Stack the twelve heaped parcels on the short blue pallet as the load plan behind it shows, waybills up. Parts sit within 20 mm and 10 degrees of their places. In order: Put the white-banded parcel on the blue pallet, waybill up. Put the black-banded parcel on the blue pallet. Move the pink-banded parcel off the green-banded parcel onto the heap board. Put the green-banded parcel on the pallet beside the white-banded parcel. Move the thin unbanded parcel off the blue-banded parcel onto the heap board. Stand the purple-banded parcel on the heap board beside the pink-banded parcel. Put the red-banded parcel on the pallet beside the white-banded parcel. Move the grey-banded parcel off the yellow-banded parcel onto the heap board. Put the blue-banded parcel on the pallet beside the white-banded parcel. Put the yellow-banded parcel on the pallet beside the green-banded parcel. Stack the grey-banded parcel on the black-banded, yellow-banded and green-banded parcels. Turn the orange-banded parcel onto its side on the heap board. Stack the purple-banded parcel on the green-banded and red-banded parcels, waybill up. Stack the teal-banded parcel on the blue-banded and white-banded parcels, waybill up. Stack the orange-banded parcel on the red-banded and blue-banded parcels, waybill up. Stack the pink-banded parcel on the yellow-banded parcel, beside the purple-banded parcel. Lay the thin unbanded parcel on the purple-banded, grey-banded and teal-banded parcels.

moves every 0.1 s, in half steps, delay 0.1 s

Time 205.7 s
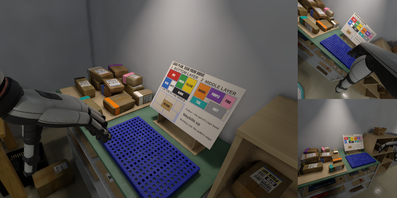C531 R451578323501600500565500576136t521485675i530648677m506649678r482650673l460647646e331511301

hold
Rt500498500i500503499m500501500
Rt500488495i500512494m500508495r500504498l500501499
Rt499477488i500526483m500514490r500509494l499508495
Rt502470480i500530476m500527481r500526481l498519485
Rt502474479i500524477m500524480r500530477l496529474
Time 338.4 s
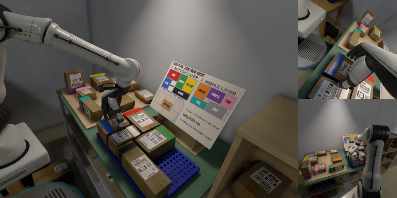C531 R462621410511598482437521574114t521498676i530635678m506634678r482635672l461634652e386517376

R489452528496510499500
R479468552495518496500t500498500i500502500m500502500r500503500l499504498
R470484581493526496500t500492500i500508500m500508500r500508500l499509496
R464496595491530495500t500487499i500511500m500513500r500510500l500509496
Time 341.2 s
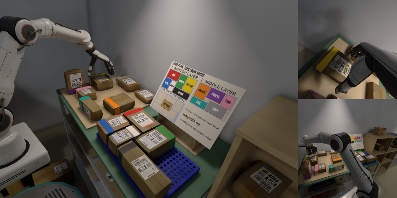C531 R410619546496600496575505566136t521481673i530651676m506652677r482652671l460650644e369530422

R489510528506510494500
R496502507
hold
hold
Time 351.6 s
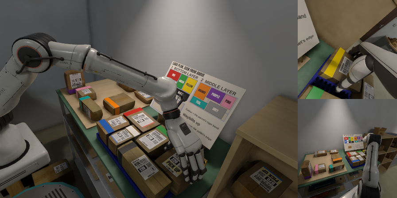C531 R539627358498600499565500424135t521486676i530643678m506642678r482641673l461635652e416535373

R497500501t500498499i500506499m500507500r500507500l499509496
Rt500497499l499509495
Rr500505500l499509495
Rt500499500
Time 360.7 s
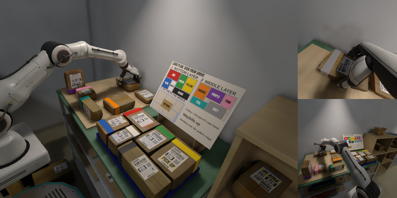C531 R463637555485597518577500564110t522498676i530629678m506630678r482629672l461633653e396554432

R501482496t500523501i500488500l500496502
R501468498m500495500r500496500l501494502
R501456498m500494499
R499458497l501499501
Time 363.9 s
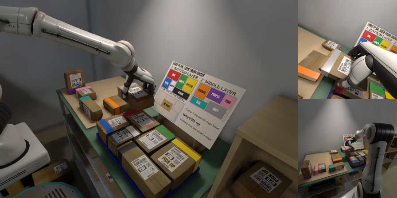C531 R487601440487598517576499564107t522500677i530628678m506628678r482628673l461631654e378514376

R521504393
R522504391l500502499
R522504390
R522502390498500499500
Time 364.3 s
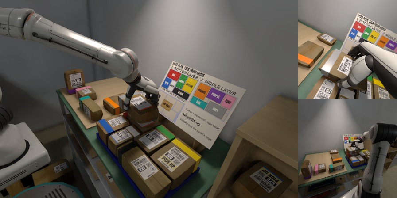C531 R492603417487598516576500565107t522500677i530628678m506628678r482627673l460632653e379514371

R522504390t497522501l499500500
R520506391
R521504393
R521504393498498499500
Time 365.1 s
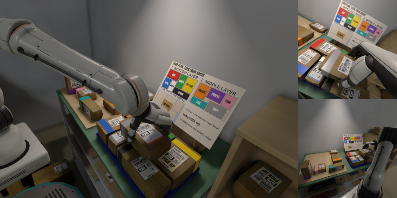C531 R501606370487598516575499566107t522500677i530628678m506628678r483628673l460632653e390518360

R512516437l500501499
R505510466498500499500
hold
R499496502t499523501i500490501l499500500
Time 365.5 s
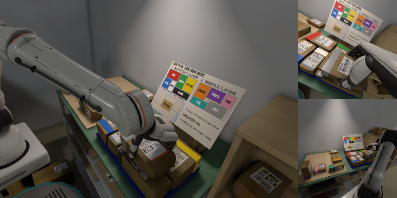C531 R504609358487598515575500566107t521499677i530628678m506628678r483628673l460632653e395521355

hold
hold
hold
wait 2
R495496503
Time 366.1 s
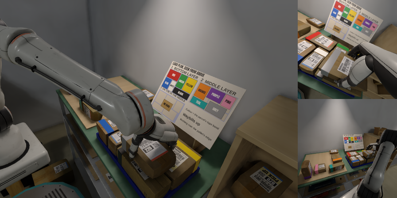C531 R504609358487598515575500566107t522499677i530628678m506628678r483627673l460631653e395521355

R494496505
R494496505
hold
R497498501
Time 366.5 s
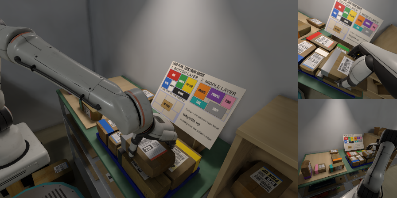C531 R503609358487598515575500566107t522499677i530628678m506628678r483627673l460631653e395521355

Rt497523501l500501500
R498500499
R497510497
R495522496500502500500m501496500r500496500l500503499
R496524499
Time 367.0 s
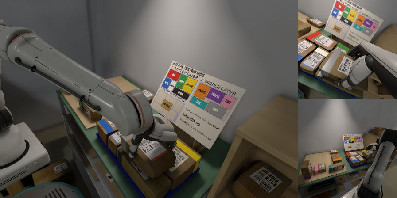C531 R503610358487598514575500566107t521500677i530628678m506629678r483628673l460633653e395521355

R496518499t499515501i500492500m500497500r500497500
R498508499t500504500i500498500m500499500r500499500l500499500
Rt500499500i500501500m499500500r500501500
Rt500499500i500501500m500501500l499502499
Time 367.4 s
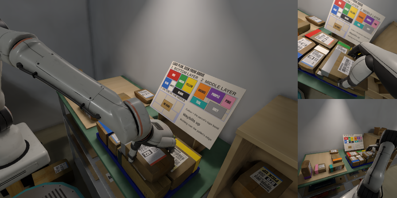C531 R503614358487598515576500565108t521499677i530628678m506629678r482629672l461634652e396522354

Rt499499500i500502500m500503500r500502500l499506498
Rt499500500i500503500m500504500r500503500
R497500501t500495500i500509500m500509500r500509500l499506497
Rt500494500i500509500m500508500r500510500l500504498
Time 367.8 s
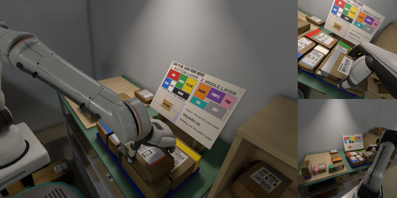C531 R503614358488598515576500565113t521496676i530631678m506632678r482631672l460637651e396522354

Rt501496501
Rt500501500
Rr500501500
hold
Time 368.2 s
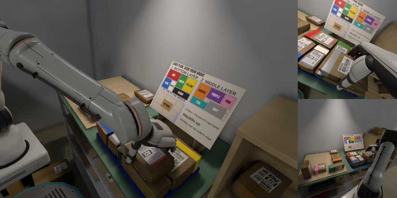C531 R503614358487598515576500565127t521491677i530640678m506639678r482640673l460641649e396522354

hold
hold
R497470501
R497444503
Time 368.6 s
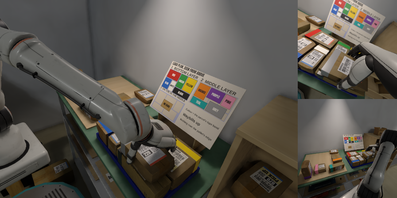C531 R503614358487598515576500565125t521493676i530640678m506639678r482641673l460641649e396522354

R493432515499496497500
R488440532497488497500
R477460560497478497500
R468482582495470496500t500498500i500503500m500503499r500503500l500502499
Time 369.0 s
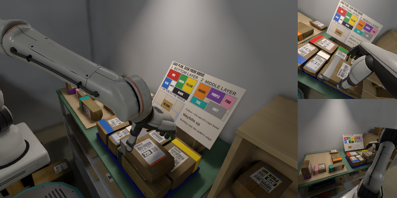C531 R502601362489599512572500570125t521493676i530640678m506639678r482641673l460641649e392520357

R464496594495466494500t501492499i500508499m500509499r500508500l500506497
R464498595495464494500t501487496i500512496m500514497r500513498l500509494
R464500595495464494500l500508495
R464502595498464493500
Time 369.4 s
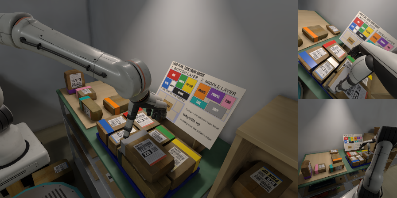C531 R494600382490599505552500586136t522483674i530650676m506651676r482651672l460647646e388517362

R462510595498464493500l499505497
R462516593500464494500l499505497
R464518595500464494500
R465520592500466494500l500502499
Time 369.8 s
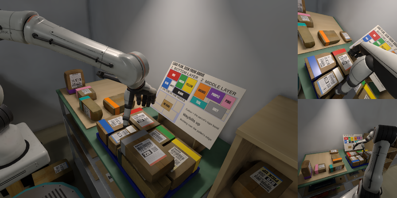C531 R487603402495600501526501597136t522479672i530653674m506654675r482654671l460651643e386516368

R463520591500466494500
R462522593502464492500
R463522591502466492500
R463522591502466492500
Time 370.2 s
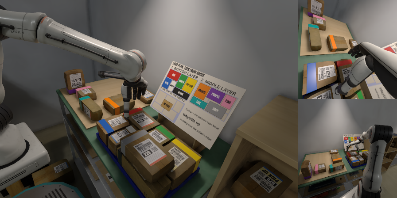C531 R479608422501600499500501600136t522479672i530653674m506654675r482654671l460652643e386516373

R463520591502466492500
R463520589504464493500
R466520588504464493500
R466520588506466494500
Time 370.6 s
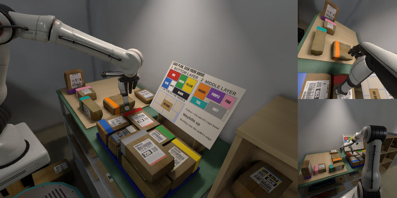C531 R472613443507600500473501596136t522479672i530653674m506654675r482654671l460652643e388517379

R463522589506466494500
R463524591506466494500
R463528589506466494500
R467530586506466494500
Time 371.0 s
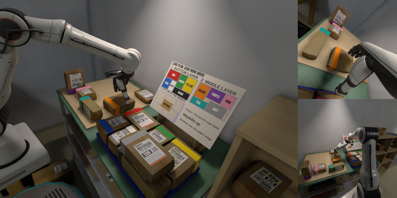C531 R464618463511599505449501586136t522479672i530653674m506654675r482654671l460652643e392520387

R471532571506472494500
R479530552506478495500
R490516524
R496504505504498501500
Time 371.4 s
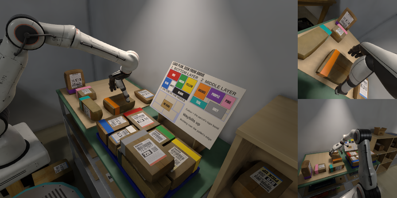C531 R459625477513599510433502574136t522479672i530653674m506654675r482654671l460652643e396525395

hold
hold
hold
hold
hold
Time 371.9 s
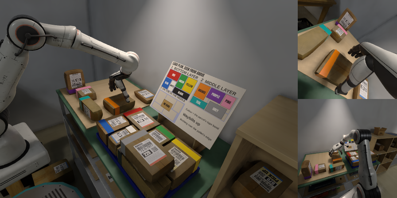C531 R459625478513599511433500574136t522479672i530653674m506654675r482654671l460652643e396525395

R501498496
hold
R499498496
hold
hold
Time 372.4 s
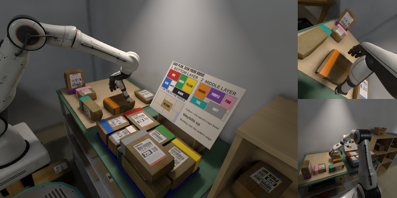C531 R459625477513599511433500574136t522479672i530653674m506654675r482654671l460652643e396525395

R503514499
R504530499
R503540499
R499540497
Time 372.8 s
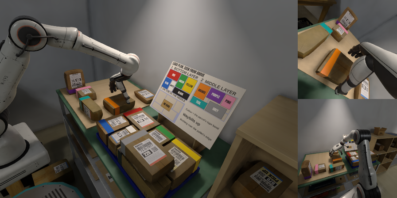C531 R460628477513599511433500574136t522479672i530653674m506654675r482654671l460652643e397526396

R498532499
R498522499
R498510499
hold
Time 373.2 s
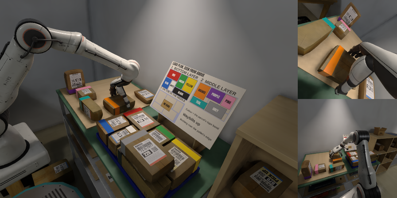C531 R460636477513599511433500574136t522479672i530653674m506654675r482654671l460652643e400528397

hold
Rt500502502i500499501m500497502r500496502l500495503
Rt500507504i500494504m500492503r500491502l500491506
Rt500513504i500490504m500488502r500487502l500489506
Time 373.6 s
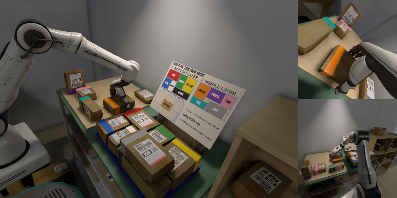C531 R460636477513599511433500574136t522480673i530653675m506653676r482652672l460649645e400528397

R499498497t500514503i500489503m500488501r500489500
Rt500506501i500502499m500489500r500501500
Rt500513504i500501500m500500501r500499500l499505498
Rt500523507i500496502m500498501l499507497
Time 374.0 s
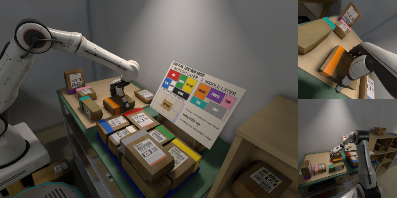C531 R460636477513599511433500574136t522485674i530648676m505644678r482645672l461636651e400528397

Rt500530507i499488504m500494501r500496501
R498496499t499526505i499485504m500491501r500494501
R498484499t499523504
R500470500i500485504
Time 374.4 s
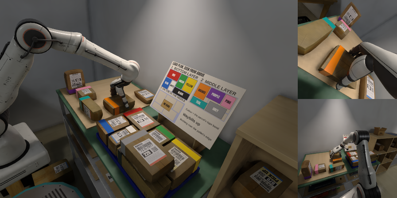C531 R460636477513599511433500574134t522492677i529649677m505645678r482645672l460643648e400528397

R501458498i500487503r501494501
R499458497t498523503i500488503m501492500
R499472497
hold
